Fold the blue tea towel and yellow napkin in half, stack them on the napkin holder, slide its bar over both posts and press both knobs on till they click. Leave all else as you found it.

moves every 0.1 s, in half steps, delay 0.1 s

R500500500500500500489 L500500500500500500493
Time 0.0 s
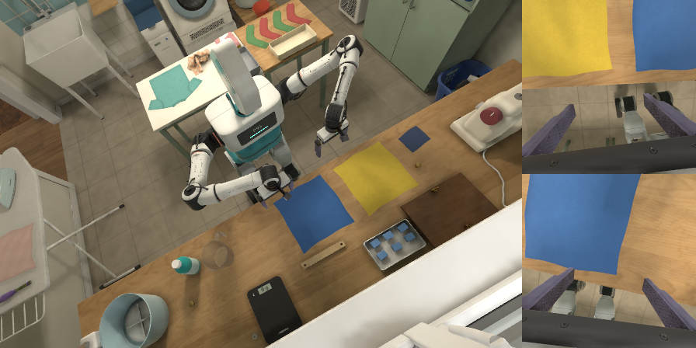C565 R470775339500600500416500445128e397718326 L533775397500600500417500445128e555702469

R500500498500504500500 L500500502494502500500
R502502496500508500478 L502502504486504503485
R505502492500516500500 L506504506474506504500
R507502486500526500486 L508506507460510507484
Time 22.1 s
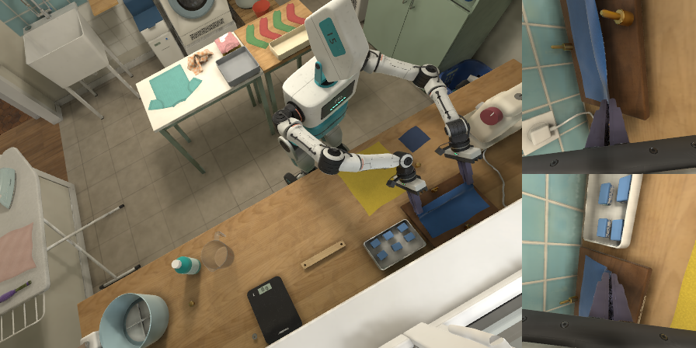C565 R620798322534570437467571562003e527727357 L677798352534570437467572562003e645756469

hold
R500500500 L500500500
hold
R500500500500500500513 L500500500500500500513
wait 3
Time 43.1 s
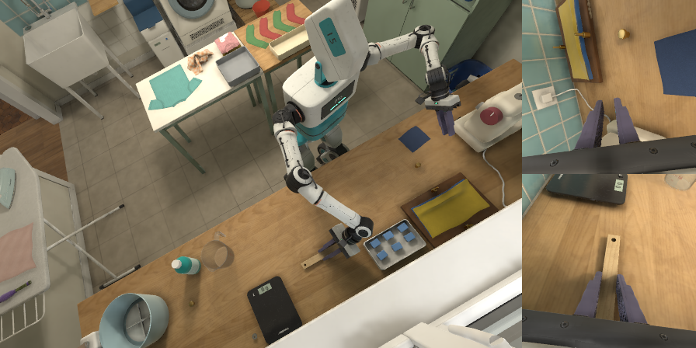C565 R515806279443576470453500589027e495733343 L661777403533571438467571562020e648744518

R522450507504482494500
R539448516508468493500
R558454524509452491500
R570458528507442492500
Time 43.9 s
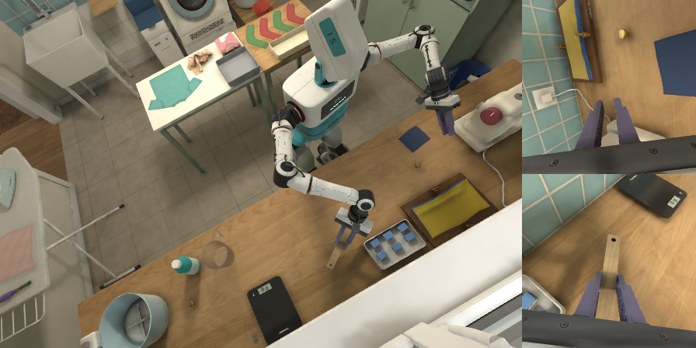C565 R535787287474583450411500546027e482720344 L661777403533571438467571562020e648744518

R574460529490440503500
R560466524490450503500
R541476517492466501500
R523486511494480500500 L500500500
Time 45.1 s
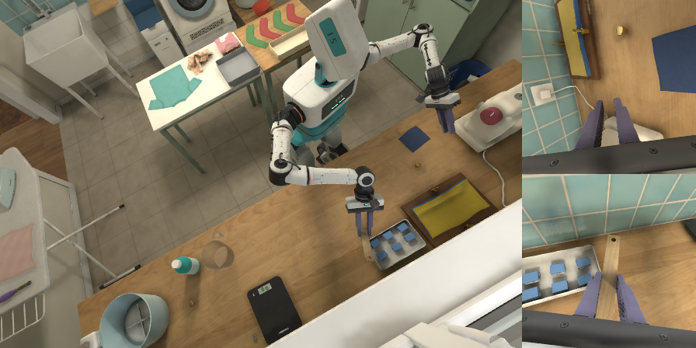C565 R561777297506577436400500491027e483716344 L664777409536571439464571561020e646744524

R504498502 L502500504 B500500557
B500500565
R502500502500498500500 L500500502 B500500569
B500500568
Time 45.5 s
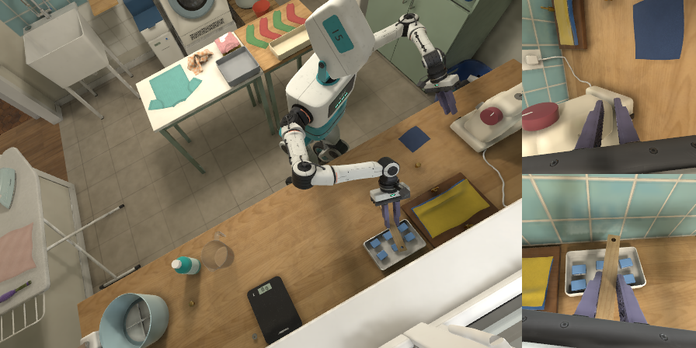C565 R593777308518577439404500472027e507716339 L673777438547571447453571553020e632744547

B500500564
B500500555
B500500543
R498500498 L500500498 B500500528
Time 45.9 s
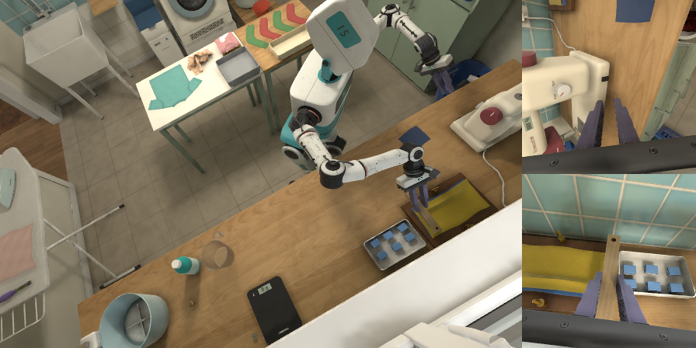C565 R619777323528577442410500456027e529716339 L675777465555571456445571544020e617744565

B500500512
R496500496 L500500496
hold
hold
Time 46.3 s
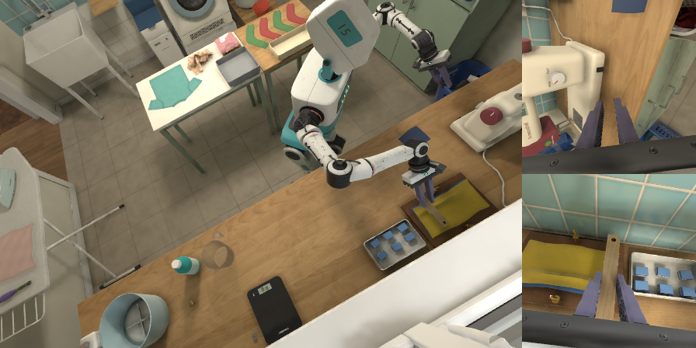C565 R621777325530577443411500454027e531716339 L675777467556571457444571543020e616744567

hold
R516502501
R534508500
R562514500
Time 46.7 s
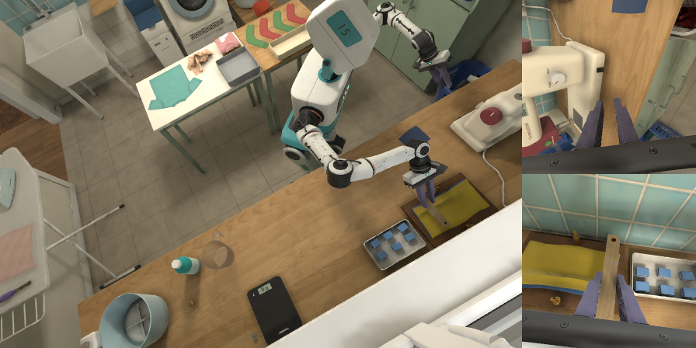C565 R625778325529577443411500454027e534716340 L675777467556571457444571543020e616744567

R586518498
R600520500
R602522499498498498500
R586522500
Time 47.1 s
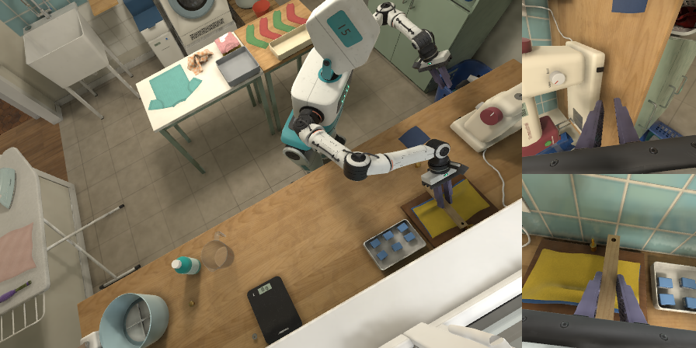C565 R645782325529577443411499454027e552721349 L675777467556571457444571543020e616744567

R564524500
R536520500
R514514499
hold
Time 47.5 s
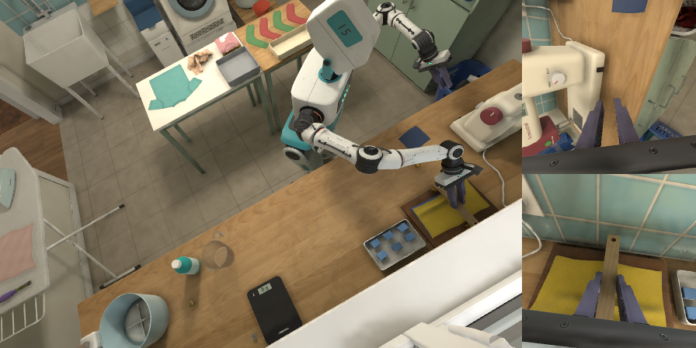C565 R654787325530577443411500454027e560725355 L675777467556571457444571543020e616744567

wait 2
R500500500
R500504500
R500508500
R500510500
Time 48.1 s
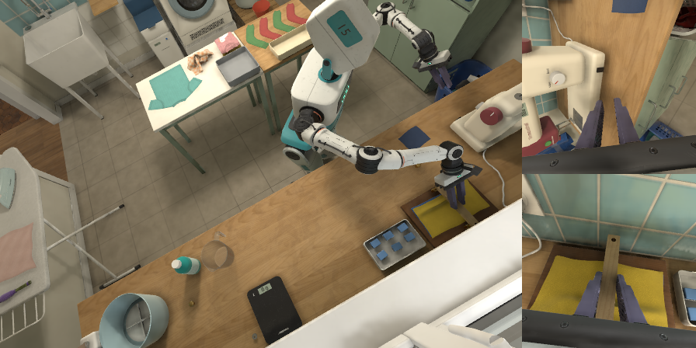C565 R654788324530577443411500453027e560726355 L675777467556571457444571543020e616744567

R500510502
R500510500
R500512500498500502500
R500512500
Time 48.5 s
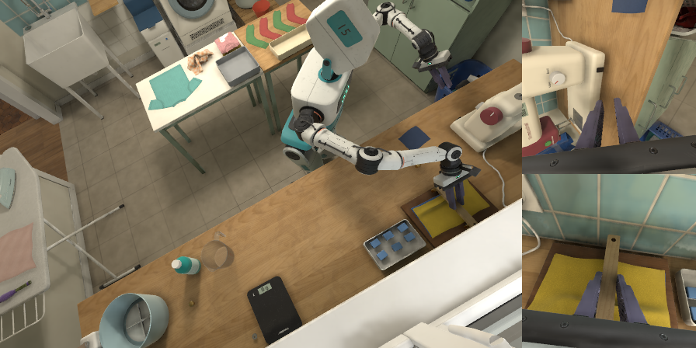C565 R654790324530576443411500454027e561727355 L675777467556571457444571543020e616744567

R500512500500500500500
R500510500
R500510500
R500510500
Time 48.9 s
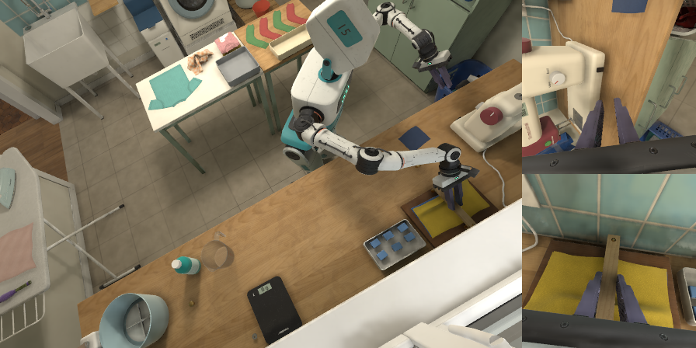C565 R654792325529576443411499454027e561728355 L675777467556571457444571543020e616744567

R500512500
R500512500
R500510500
R500506500
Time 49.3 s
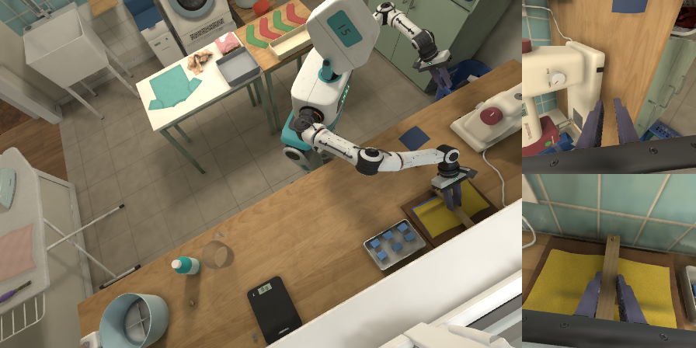C565 R654795325529576443411499454027e561729355 L675777467556571457444571543020e616744567

hold
hold
hold
R500502500500500500521
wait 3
R500502500
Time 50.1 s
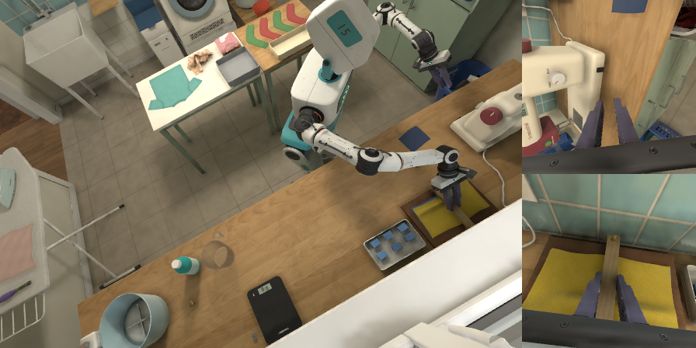C565 R654795325529577443411499454044e561729355 L675777467556571457444571543020e616744567

hold
hold
R498494504
R495484508
R491468517
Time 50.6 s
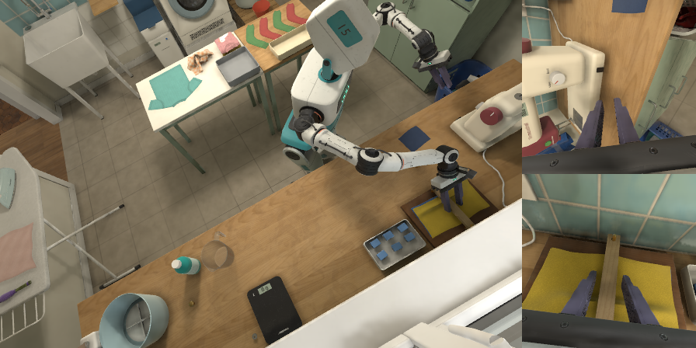C565 R654795325530576443411499454048e561729355 L675777467556571457444571543020e616744567

R486454529500500500504
R479458545500498500500
R472470558500494500506
R465488572500488500500
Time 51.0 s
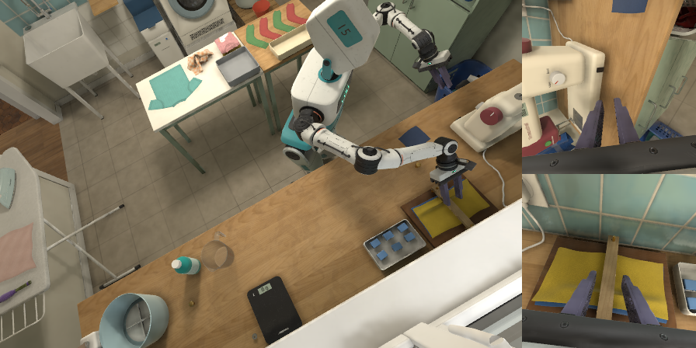C565 R650787333531576443412500452054e557722353 L675777467556571457444571543020e616744567

R461502585500486500503e475474490
R460512591502484500500e482478493
R458514591500482500503
R458516591500480500500
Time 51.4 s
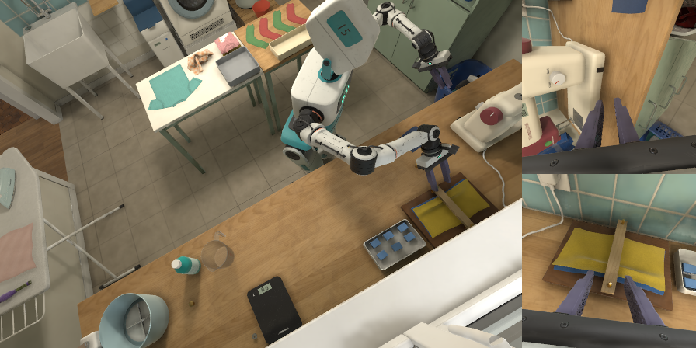C565 R641787351538576447418500442060e552717351 L675777467556571457444571543020e615744567

R458518593500480500500
R462522591498476498500
R466524586498472496500
R469524576496472496500
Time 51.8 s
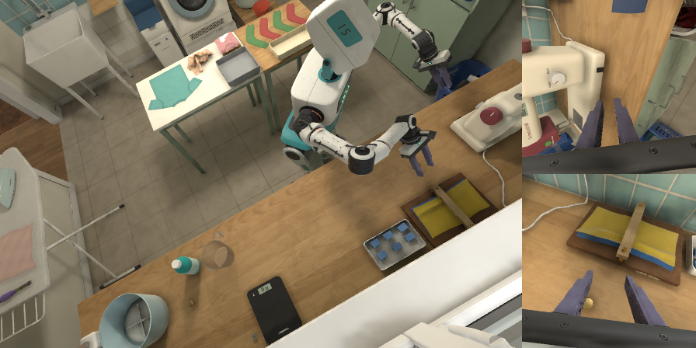C565 R633791371548574453430501429060e552716351 L675777468556571457444571543020e615744567

R476524562496472496500
R485520543496476496500
R492512527498484498500
R497506514498492500500
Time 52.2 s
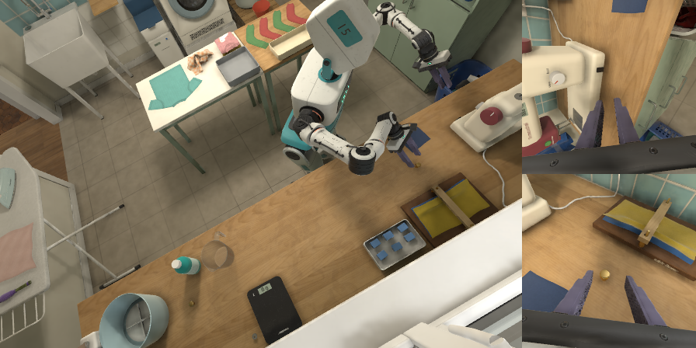C565 R628795383559571461444500417060e552718351 L675777467556571457444571543020e616744567

R498502504500496500500
R500502500
hold
hold
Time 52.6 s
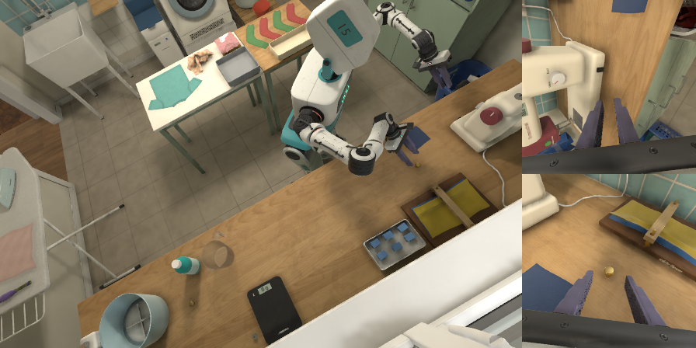C565 R628796384560571462447500415060e552718350 L675777467556571457444571543020e616744567

hold
R504504496
R510510493
R519520489
R525528484
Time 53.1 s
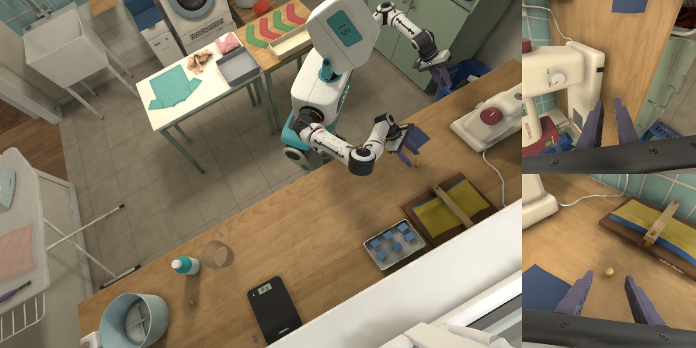C565 R629797383560571462447500416060e553719350 L675777467556571457444571543020e616744567

R527530482
R527528482
R521522487
R514514493
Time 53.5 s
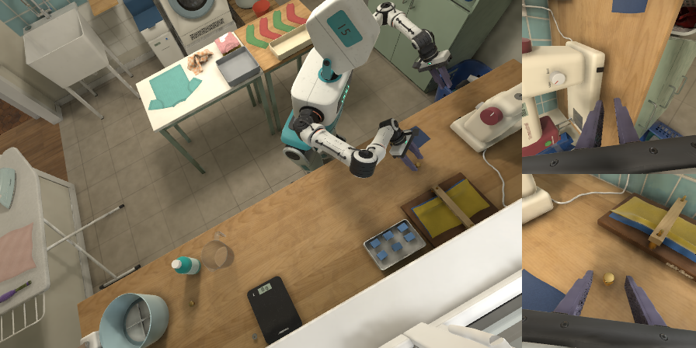C565 R635804379559571462446500416060e555724350 L675777467556571457444571543020e616744567

R506508498
hold
hold
hold
